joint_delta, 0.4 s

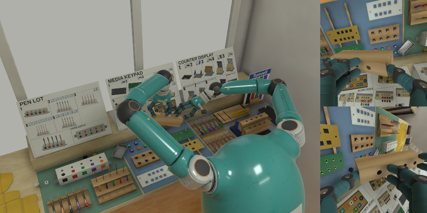R joints 92 58 -76 100 -62 34 135, 518 20 224, 14 80 -59, -8 60 79, 51, tips 0 -35 146, 12 33 147, -12 33 147. L joints 129 61 -99 98 111 -78 -45, 508 147 298, 16 0 -99, 23 97 4, 49, tips 0 34 146, 12 -33 147, -12 -32 146. Torso joints 462. Base. Camera -511 651 1259, 70 -35 -63, -44 -90 0

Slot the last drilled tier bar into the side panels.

R502496501501500495502484t500512498i500500500m500500500 L498500501502502505498485t500490498i500501500m500500500 B498474501
